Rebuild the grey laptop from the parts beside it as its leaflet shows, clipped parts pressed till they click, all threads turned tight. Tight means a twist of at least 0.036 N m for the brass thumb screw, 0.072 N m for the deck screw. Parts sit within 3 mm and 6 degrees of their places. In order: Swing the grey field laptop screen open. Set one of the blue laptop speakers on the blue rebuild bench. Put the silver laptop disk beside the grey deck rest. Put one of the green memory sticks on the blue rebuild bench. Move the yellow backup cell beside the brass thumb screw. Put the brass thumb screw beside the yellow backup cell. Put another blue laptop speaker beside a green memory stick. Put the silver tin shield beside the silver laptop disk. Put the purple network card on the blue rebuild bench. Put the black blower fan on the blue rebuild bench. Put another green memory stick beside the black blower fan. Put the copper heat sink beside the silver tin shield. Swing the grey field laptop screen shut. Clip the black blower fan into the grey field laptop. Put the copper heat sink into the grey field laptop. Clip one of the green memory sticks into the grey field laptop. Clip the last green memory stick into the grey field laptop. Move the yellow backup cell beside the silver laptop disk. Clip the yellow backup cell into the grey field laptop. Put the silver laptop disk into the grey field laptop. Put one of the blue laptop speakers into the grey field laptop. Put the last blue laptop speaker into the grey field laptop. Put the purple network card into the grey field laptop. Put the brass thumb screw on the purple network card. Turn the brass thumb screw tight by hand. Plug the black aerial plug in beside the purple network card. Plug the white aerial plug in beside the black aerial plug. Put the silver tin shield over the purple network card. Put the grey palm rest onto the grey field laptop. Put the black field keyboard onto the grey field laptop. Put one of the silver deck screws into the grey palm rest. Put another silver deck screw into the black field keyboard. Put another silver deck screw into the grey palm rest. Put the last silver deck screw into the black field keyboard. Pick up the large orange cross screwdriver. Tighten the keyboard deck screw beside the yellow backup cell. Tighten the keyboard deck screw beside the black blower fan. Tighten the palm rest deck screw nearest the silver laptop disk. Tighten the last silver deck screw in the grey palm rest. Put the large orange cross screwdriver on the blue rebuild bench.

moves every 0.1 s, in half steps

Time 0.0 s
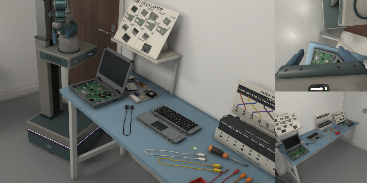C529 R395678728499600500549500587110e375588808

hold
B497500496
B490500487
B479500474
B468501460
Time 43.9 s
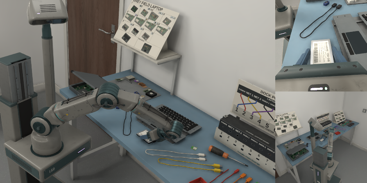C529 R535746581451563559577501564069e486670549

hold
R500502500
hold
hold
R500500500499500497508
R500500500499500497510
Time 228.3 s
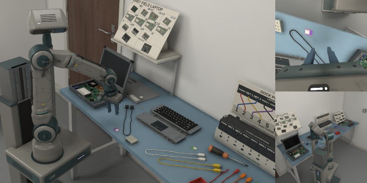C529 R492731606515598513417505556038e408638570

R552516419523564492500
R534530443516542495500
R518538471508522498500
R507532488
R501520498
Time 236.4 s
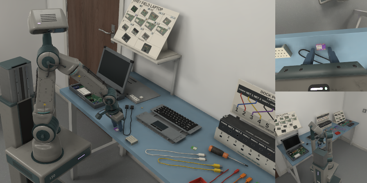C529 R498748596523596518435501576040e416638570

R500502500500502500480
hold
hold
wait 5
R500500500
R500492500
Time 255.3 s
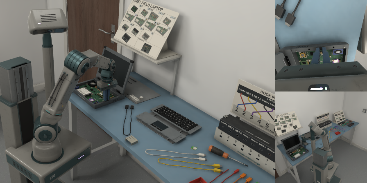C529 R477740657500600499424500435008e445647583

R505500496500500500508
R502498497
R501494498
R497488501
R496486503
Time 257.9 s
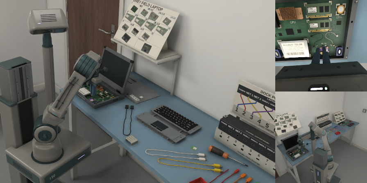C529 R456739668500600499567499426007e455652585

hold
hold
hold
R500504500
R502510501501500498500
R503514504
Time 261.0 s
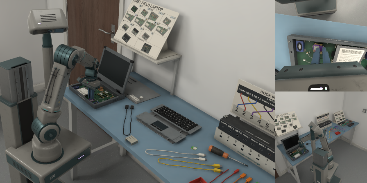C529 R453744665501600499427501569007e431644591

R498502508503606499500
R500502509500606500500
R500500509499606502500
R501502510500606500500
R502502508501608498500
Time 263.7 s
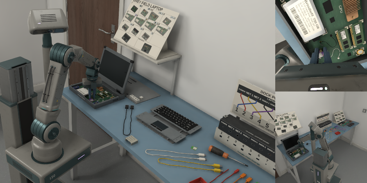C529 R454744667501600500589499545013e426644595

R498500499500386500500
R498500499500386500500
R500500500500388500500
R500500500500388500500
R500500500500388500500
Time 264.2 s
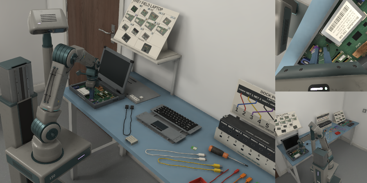C529 R454744667501600500506500600013e429644593

R501500498500386500500
R500500500500386500500
R500500500500388500500
R500498500500388500500
R500498500500388500500e509502496
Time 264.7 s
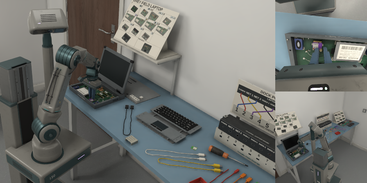C529 R454744667500600500417501555013e434645592

R500500500500388500500
R498500499500388500500
R501500498500388500500
R501500498501386498500
R500500500500386500500
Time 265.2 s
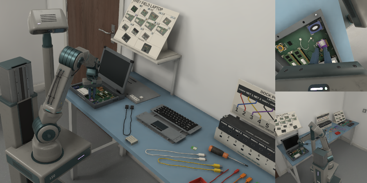C529 R454744667501600500410501456013e438646590

R498500499500388500500
R500500500500388500500
R501500498500388500500
R501500498500388500500
R500500500500388500500
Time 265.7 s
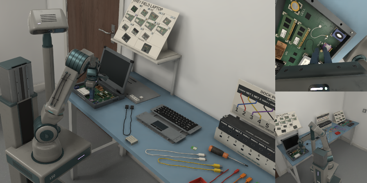C529 R454744667501600499492500400013e446648588

R500500500500388500500
R500500500500396500500
R500500500500434500500
R500500500500476500500
R498500499500496500500
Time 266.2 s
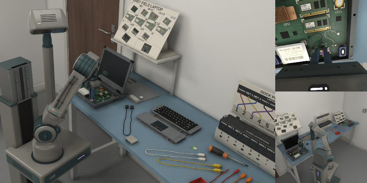C529 R454744667501600499559499419013e454652586

R498500499500500500493
hold
hold
hold
R500500500500508500500
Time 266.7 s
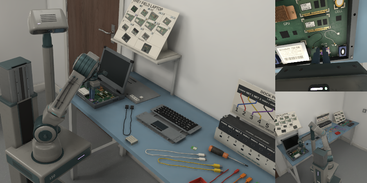C529 R454744667501600499559499419007e454652586

R500500500500546500500
R500500500500588500500
R500500500501608498500
R500500500501612498500
R500500500500612500500
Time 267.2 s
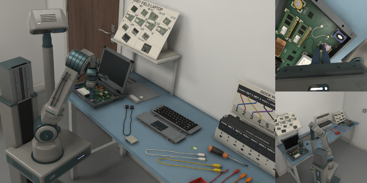C529 R454744667501600500479500402007e445648588

R499500502500612500500
R499500502500612500500
R499500502500612500500
R501500503500614500500
R501500503500614500500
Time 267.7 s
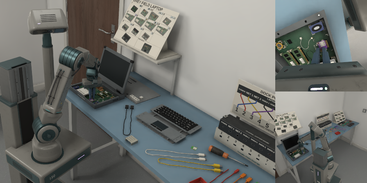C529 R454744667501600499405500469007e437646591

R501500503500612500500
R501500503501612498500
R501500503501612498500
R501500503502612501500
R501500503502612501500
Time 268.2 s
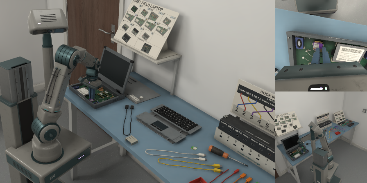C529 R454744667500600499425501566007e432644592

R501500503500612500500
R501500503500612500500
R501500503501612498500
R501500503501612498500
R501500503500612500500
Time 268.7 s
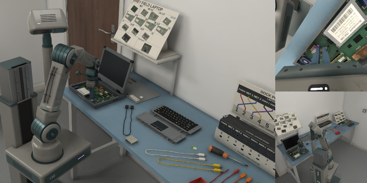C529 R454744667501600499519501598007e429644594

R501500503502614501500
R501500503501614498500
R501500503501612498500
R501500503500612500500
R501500503502612501500
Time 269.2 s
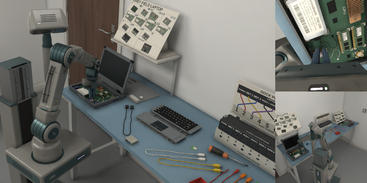C529 R454744667500600499594500533007e426644595

R501500503500604500500
R501500503501566498500
R501500503501524498500
hold
hold
R500500500500500500500
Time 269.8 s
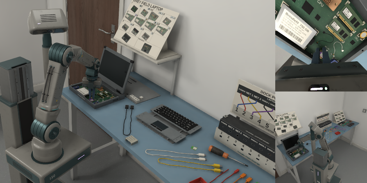C529 R454744667501600499600499493007e424644595

hold
hold
hold
R500500500500498500506
hold
R501500503
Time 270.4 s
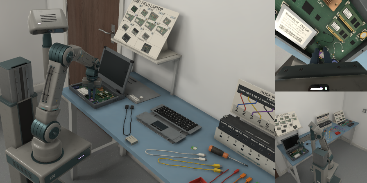C529 R454744667501600499600499494013e425644595

hold
R500500500502482501500
R498500499502440501500
R499498497500404500500
R500500500501390498500
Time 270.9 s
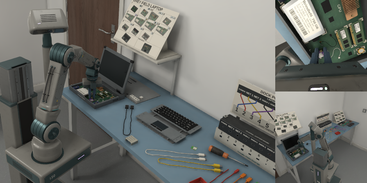C529 R454744667500600500591500542013e426644595

R500500500501388498500
R500500500500386500500
R500500500500386500500
R501500498500388500500
R498500499498388499500
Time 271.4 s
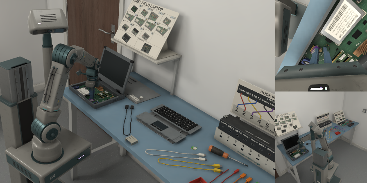C529 R454744667501600500510500600013e429644594

R500500500498388499500
R500500500500388500500
R500500500500388500500
R500500500500386500500
R500498500500386500500
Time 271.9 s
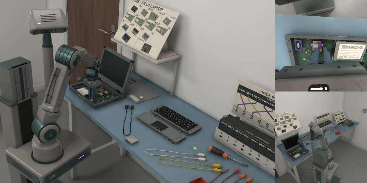C529 R454744667501600500419501559013e433645592

R501498498500388500500
R501500498500388500500
R500502500500388500500
R500500500500388500500
R498500499500388500500
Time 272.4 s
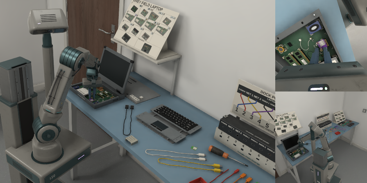C529 R454744667501600500408500460013e438646590

R501500498500388500500
R501500498500386500500
R500500500500386500500e523508492
R500500500500388500500
R498498499500388500500
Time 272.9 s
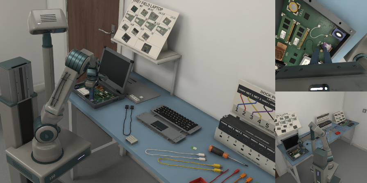C529 R454744667500600499488499401013e445648588

R501500498500388500500
R500500500500388500500
R500500500500388500500
R500500500502388501500
R500500500500404500500
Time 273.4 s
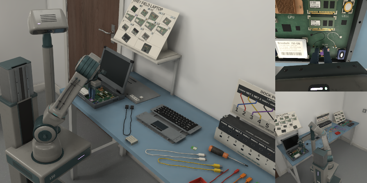C529 R454744667500600500579499439013e457654585

R501500498500448500500
R500500500500484500500
hold
R499500502500500500493
R498498499
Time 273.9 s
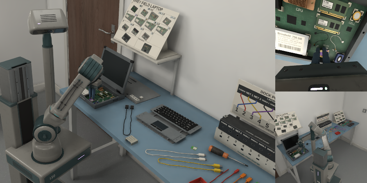C529 R454744667501600500587499451007e461656585

hold
hold
R501498498500518500500
R498500499500560500500
R498500499500596500500
R498500499500612500500
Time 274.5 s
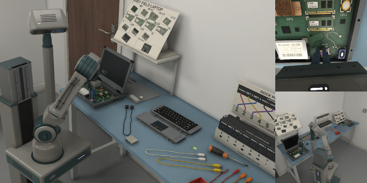C529 R454744667501600500562500422007e455652586

R498500499500614500500
R500500500500612500500
R499500502500612500500
R499500502500612500500
R499500502500612500500
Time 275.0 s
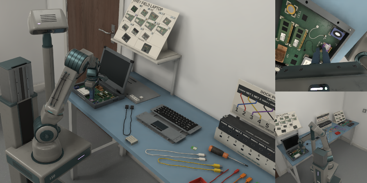C529 R454744667501600500463500407007e443647588

R499500502500614500500
R499500502500614500500
R499500502500612500500
R500500504500612500500
R500500504500612500500
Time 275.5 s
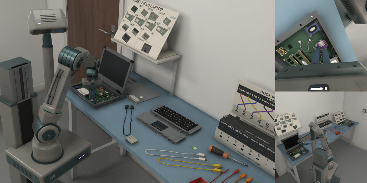C529 R454744667501600499401501485007e436645591

R500500504502612501500
R500500504503612499500
R501500503500612500500
R501500503500612500500
R501500503502612501500
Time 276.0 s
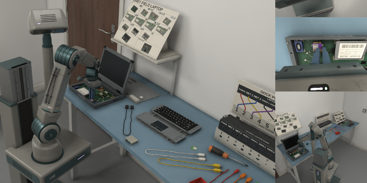C529 R454744667500600499437501577007e431644593

R501500503503612499500
R501500503501614498500
R501500503500614500500
R501500503500612500500
R501500503500612500500
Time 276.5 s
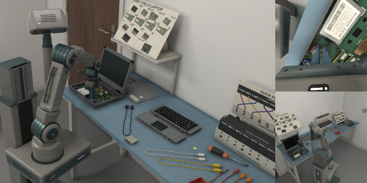C529 R454744667501600499535500594007e428644594

R501500503500612500500
R501500503501612498500
R501500503501612498500
R501500503502612501500
R501500503502596501500
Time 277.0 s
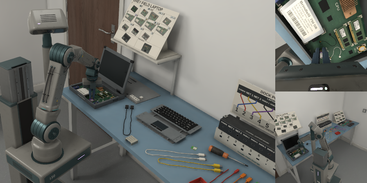C529 R454744667500600499598500517007e425644595

R499500502501554498500
hold
hold
R499500502500498500506
hold
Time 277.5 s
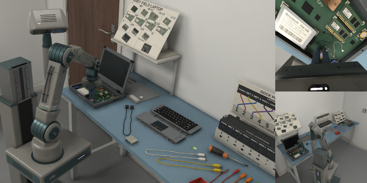C529 R454744667501600500600499493013e424644595

hold
hold
R501498498500496500500
R501498498500462500500
R500500500500418500500
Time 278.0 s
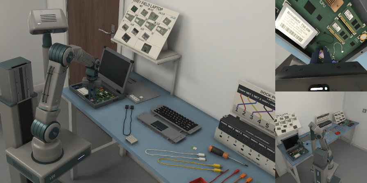C529 R454744667501600500600499504013e425644595

R500500500500394500500
R500500500500388500500
R500500500500388500500
R500500500500388500500
R501500498500386500500
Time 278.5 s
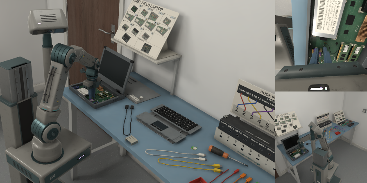C529 R454744667501600500549500587013e428644594

R501500498500386500500
R500500500500388500500
R500500500500388500500
R500500500500388500500
R500500500500388500500
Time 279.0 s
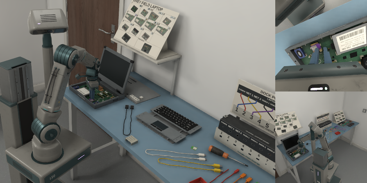C529 R454744667500600500450500587013e431644593

R500500500500386500500
R498500499500386500500
R500500500501388498500
R500500500501388498500e512502495
R500500500500388500500
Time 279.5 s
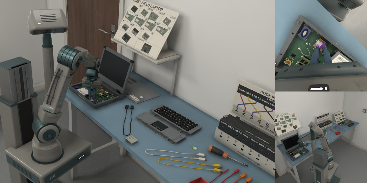C529 R454744667501600500400501500013e436645591

R498498499498388499500
R501498498500388500500
R500500500500386500500
R500500500500386500500
R498500499500388500500
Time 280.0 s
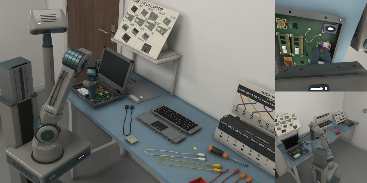C529 R454744667501600500450500414013e442647589

R501500498500388500500
R501500498500388500500
R500500500500388500500
R498500499500388500500
R500500500500388500500
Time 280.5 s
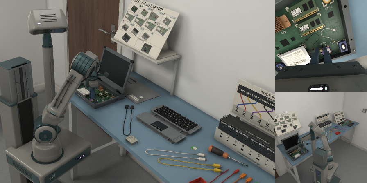C529 R454744667501600500549499413013e453651586

R501500498500390500500
R500500500500424500500
R500500500
hold
R500500500500500500493
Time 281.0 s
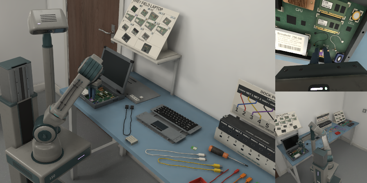C529 R454744667501600499587499451013e460656585

hold
hold
hold
R500500500500504500500
R500500500500538500500
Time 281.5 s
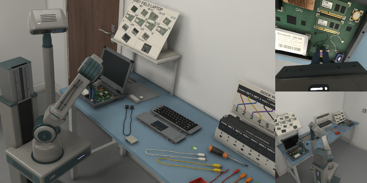C529 R454744667501600500587499450007e460656585

R500500500500582500500
R498500499500606500500
R498500499500612500500
R498500499500612500500
R497500501500612500500
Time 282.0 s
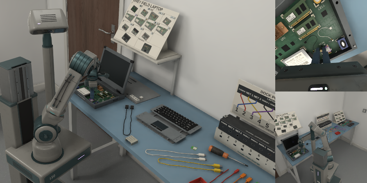C529 R454744667500600500514500401008e449649587

R499500502500612500500
R499500502500612500500
R499500502500612500500
R499500502500612500500
R499500502500612500500
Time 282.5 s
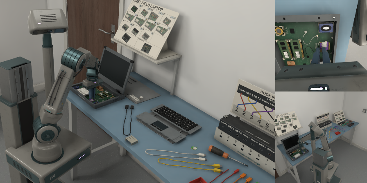C529 R454744667500600500422500438007e439646590

R499500502500612500500
R500500504500612500500
R500500504500612500500
R500500504500612500500
R501500503500612500500
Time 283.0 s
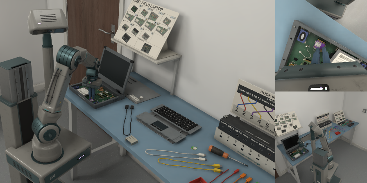C529 R454744667501600499407501536007e434645592

R501500503501614498500
R501500503501614498500
R501500503502612501500
R501500503502612501500
R501500503500612500500
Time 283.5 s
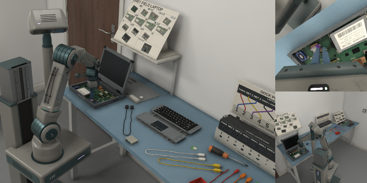C529 R454744667500600500484501599007e430644593

R501500503500612500500
R501500503501612498500
R501500503501612498500
R501500503500612500500
R501500503502612501500
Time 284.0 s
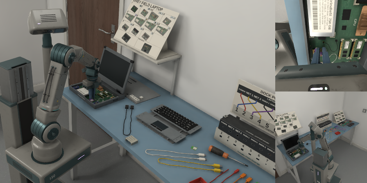C529 R454744667500600499577500564007e427644595

R501500503500612500500
R501500503501610498500
R499500502501576498500
hold
R499500502500506500500
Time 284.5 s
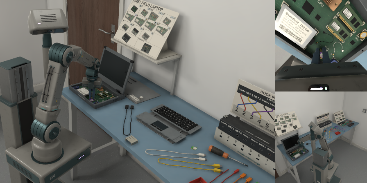C529 R454744667501600500600499494007e424644595

hold
hold
R499500502500498500506
hold
R500500500500494500500
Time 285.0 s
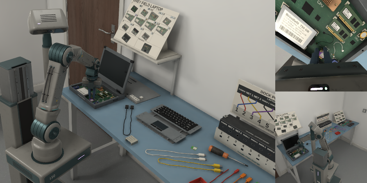C529 R454744667501600500600499493013e425644595

R500500500500460500500
R500500500500418500500
R500500500500394500500
R501500498500388500500
R501500498500388500500
